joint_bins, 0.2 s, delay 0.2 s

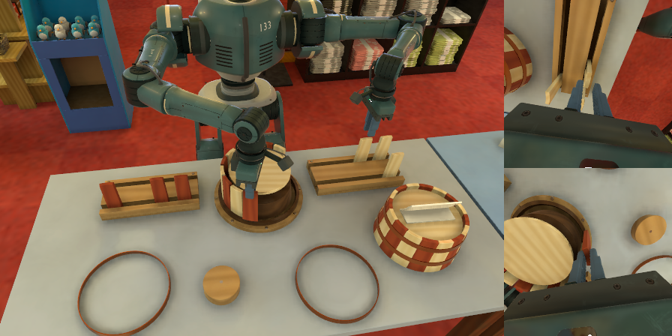R joints 94 14 -93 68 -86 90 -14, 547 -51 162, 0 0 -100, 93 -37 0, 10. L joints 105 81 -102 123 -87 91 -49, 353 349 158, 0 0 -100, -100 0 0, 19. Torso joints 392. Base. Camera 1133 -154 830, -70 13 -70, 17 99 1

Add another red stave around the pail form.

126 130 127 137 127 127 137 0 122 128 125 128 123 122 128 44 128 128 128 128
